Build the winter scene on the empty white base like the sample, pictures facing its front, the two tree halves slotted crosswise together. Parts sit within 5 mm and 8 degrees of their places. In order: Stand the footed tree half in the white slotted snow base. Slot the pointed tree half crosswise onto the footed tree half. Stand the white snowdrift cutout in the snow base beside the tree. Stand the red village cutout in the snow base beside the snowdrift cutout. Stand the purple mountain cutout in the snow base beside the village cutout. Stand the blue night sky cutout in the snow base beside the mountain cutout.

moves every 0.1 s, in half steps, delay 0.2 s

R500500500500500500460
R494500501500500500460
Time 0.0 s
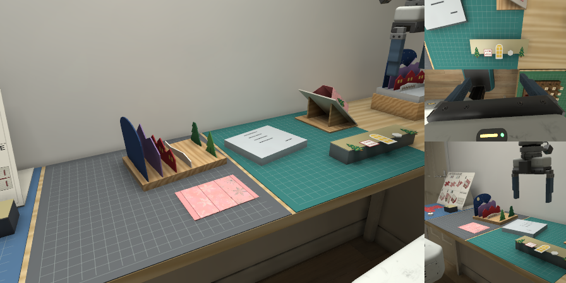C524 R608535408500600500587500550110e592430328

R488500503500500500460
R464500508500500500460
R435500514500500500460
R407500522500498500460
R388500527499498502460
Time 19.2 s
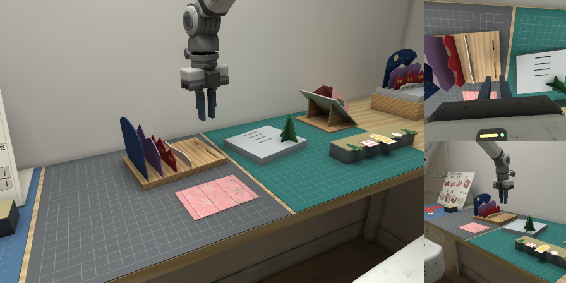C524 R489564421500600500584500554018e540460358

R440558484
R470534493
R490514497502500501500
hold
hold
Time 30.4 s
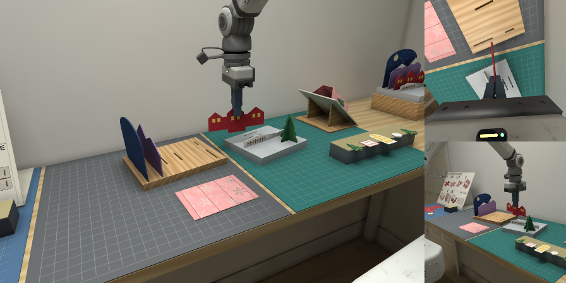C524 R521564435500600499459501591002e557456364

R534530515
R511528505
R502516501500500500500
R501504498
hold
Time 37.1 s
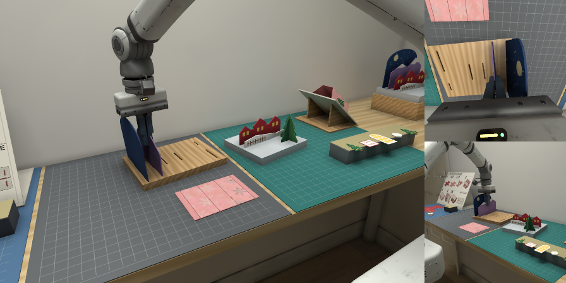C524 R458570408500600500415500447002e523471354

R522472511500532500500
R542490521500556500500
R570498536500578500500
R595500547500590500500
R609500555500596500500
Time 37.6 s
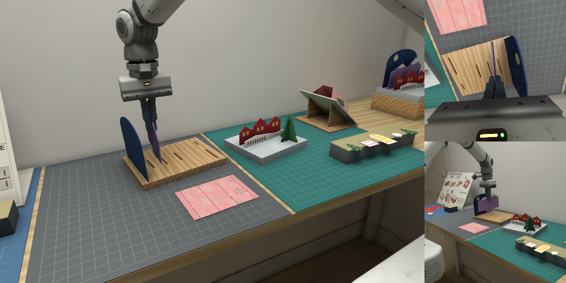C524 R463564410500600500405500468002e527467354

R610500556498598499500
R612498557500598497500
R612500557500592497500
R612498557501572498500
R613500555500548500500
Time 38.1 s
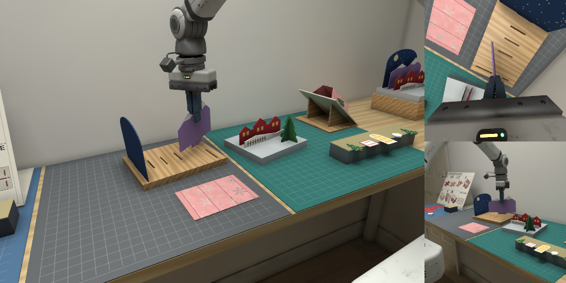C524 R491564425500600500415500553002e541460360

R612500554500524500500
R607500553
R589500545501502498500
R565502533
R536510519
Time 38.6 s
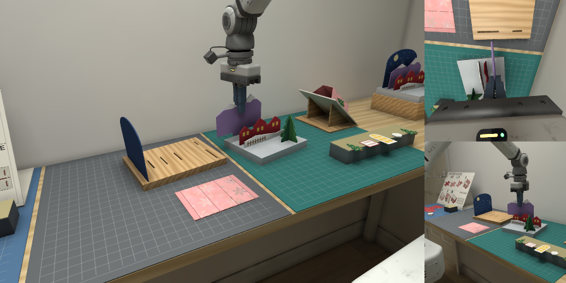C524 R523564441500600499442500581002e557458367

R514516508
R502514501
hold
hold
hold
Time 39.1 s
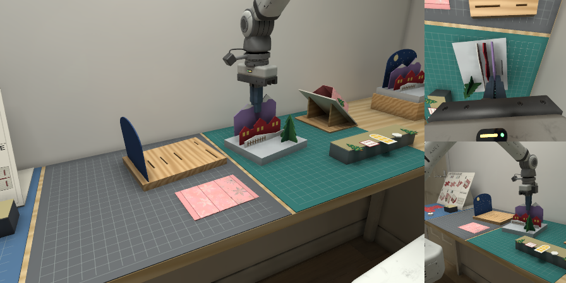C524 R530566444500600500442500582002e559460370

R500500500
R500504500
R500508500
R498510499
R498510499
R500512500
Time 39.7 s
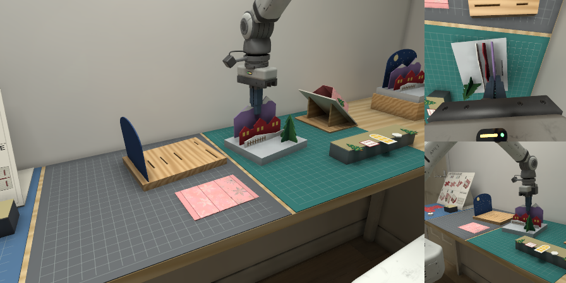C524 R530568444500600500442500582002e559460370

R500512500
R500512500
R500510500
R500508500
R500504500500500500511
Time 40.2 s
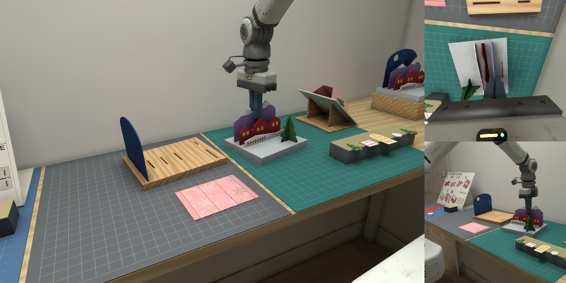C524 R530571444500600500442500582002e558462371

hold
hold
R500500500
hold
hold
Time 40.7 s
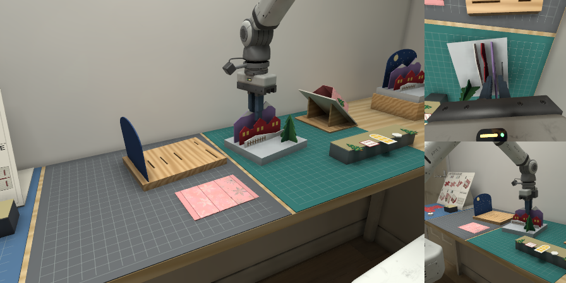C524 R529572444500600500442500582013e558462371

hold
hold
hold
R500486500
R498468499500500500511
R494434495
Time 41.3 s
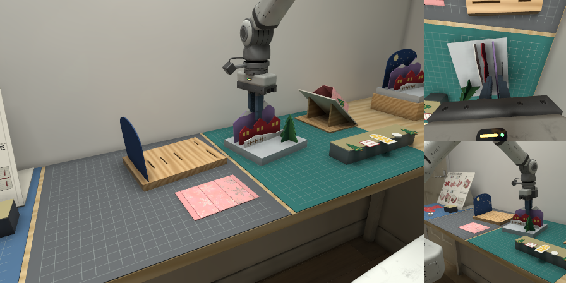C524 R529571444500600500442500582013e559462371

R483408490500494500500
R458402477500478500500
R431416462500458500500
R407448452500432500500
R394478445500414500500
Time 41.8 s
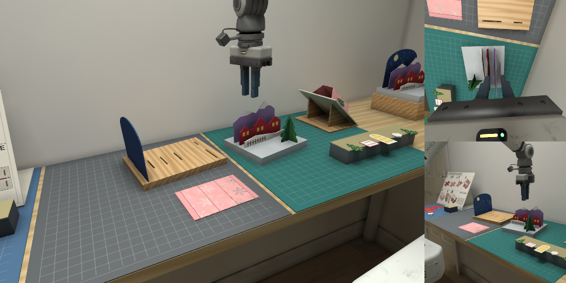C524 R521550440500600500430500571024e557454362

R388496443500404500500
R388500440499402502500
R389500441499402502500
R389500441500404500500
R389500441500418500500
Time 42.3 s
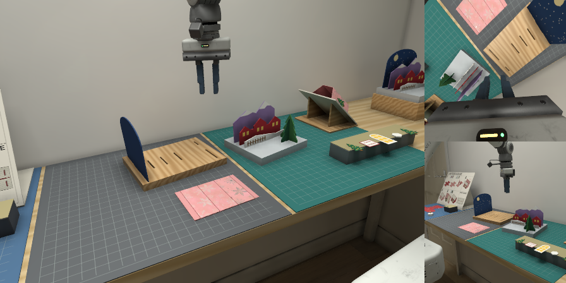C524 R491547424500600500400500493024e544454355

R389500441499438502500
R389500441499464502500
R392500444500486500500
R405500450
R423502459
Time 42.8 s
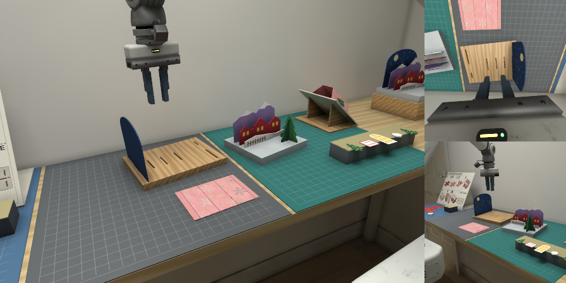C524 R462547409501600500415501447024e529462350

R453510476499500502500
R478518489
R492514497
hold
hold
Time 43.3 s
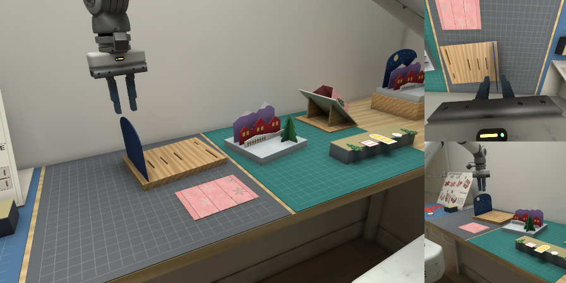C524 R450549403501600500415500447024e522467349

hold
hold
hold
R502520501
R503542502
R503548502
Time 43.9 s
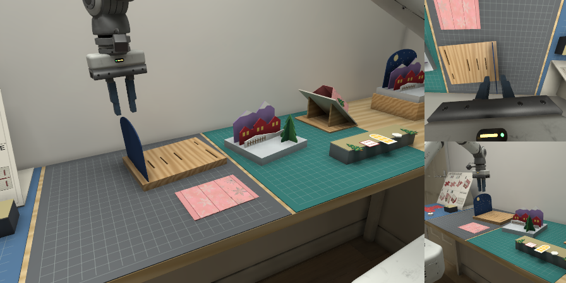C524 R450550403500600500415500447024e522468349

R503538502
R504524501
R503512502500500500476
hold
R500500500
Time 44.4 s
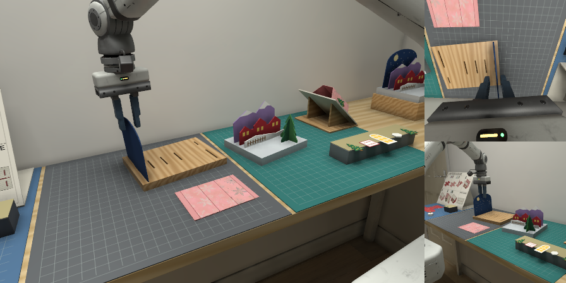C524 R451560403500600500415500447024e521470350

hold
hold
hold
R500496500
R500484500
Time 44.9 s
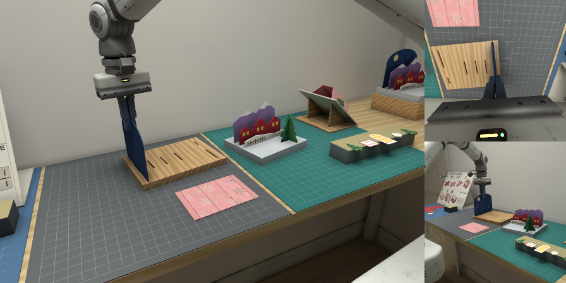C524 R451560404500600500415500447002e521470350

R502468501
R508446503500502500500
R519434509500506500500
R542450523500522500500
R569476541500542500500
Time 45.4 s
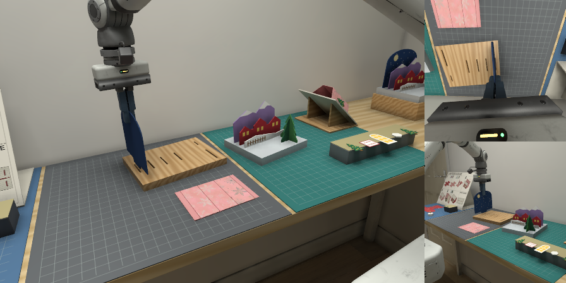C524 R451554404500600500415500448002e522468350

R592494554500566500500
R604498561500586500500
R607500563501596498500
R609500565500598497500
R607500563498598499500
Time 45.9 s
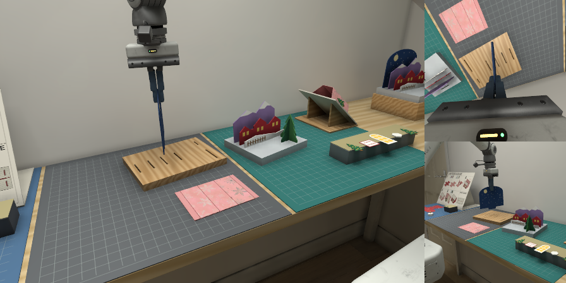C524 R473547417500600500400500501002e537458354

R609498565500594500500
R609500565501580498500
R607500563501562498500
R607500563500538500500
R604500561500516500500
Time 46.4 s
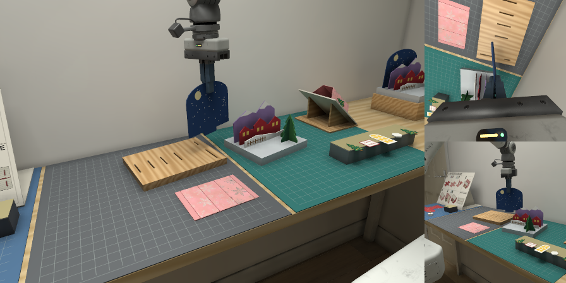C524 R502547434500600500433500574002e550456361

R588514552
R568530540
R541534525
R518528513
R503516502
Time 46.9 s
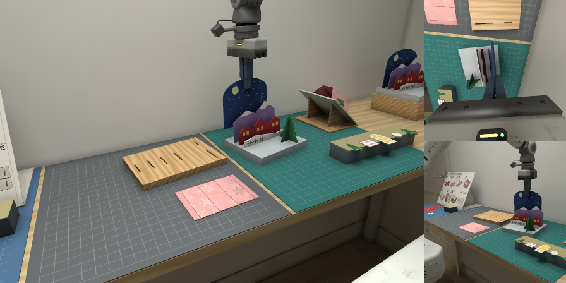C524 R525551448500600499442500582002e559458368

hold
hold
hold
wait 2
R500502500
R500506500
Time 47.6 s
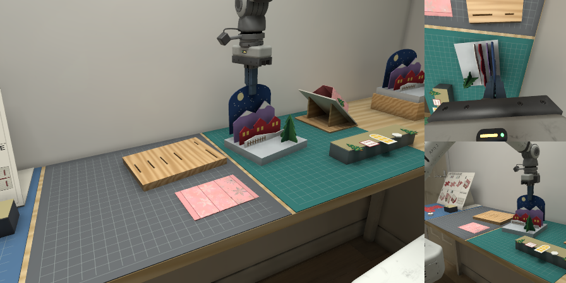C524 R526554449500600500442500581002e559459369

R500510500
R500512500
R500512500
R500510500
R500510500
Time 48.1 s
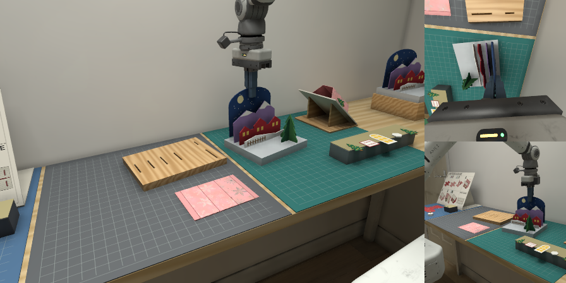C524 R526557449500600500442500581002e559460370

R500510500
R500508500
R500504500
R500502500500500500516
hold
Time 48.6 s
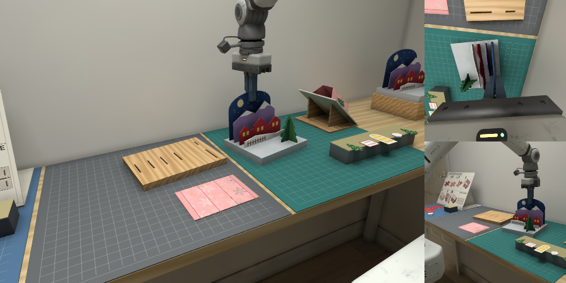C524 R526559449500600500442500581002e558461370

hold
hold
hold
hold
hold
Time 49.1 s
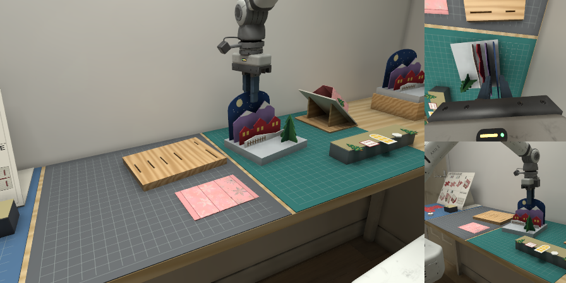C524 R526559449500600500442500581018e558461370

R501490498
R501478498500500500540
R500452500500500500540
R500426500500500500540
R501412498
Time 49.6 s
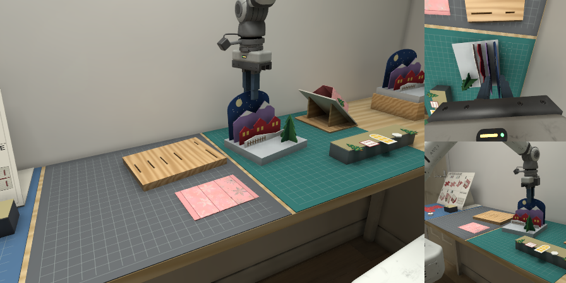C524 R526554449500600500442500581029e559459369

R502408497
R507412483
R512418469
R514440461
R514468463
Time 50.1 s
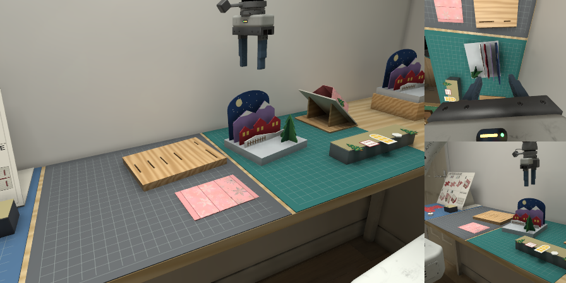C524 R528531446500600500442500581060e562451361

R509488477
hold
hold
hold
hold
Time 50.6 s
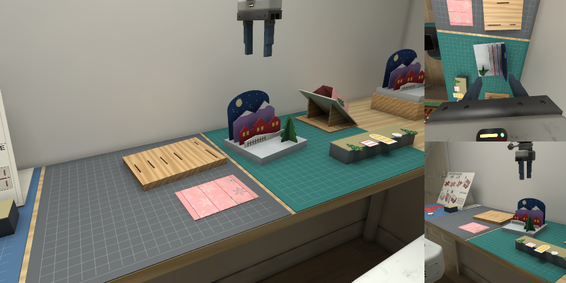C524 R530527441500600500442500581060e564447356

hold
hold
hold
hold
hold
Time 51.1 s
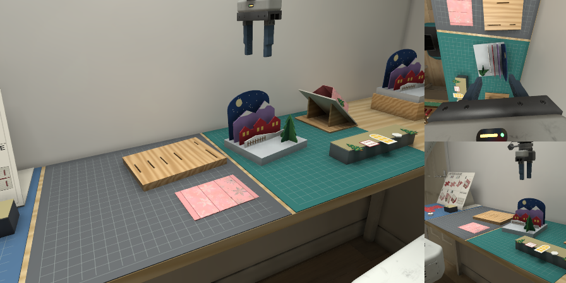C524 R530527441500600500442500581060e564447356

hold
hold
hold
hold
hold
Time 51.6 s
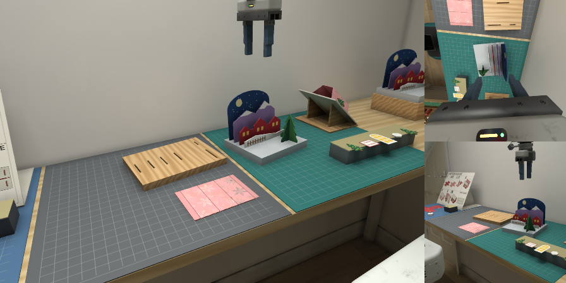C524 R530527441500600500442500581060e564447356

done
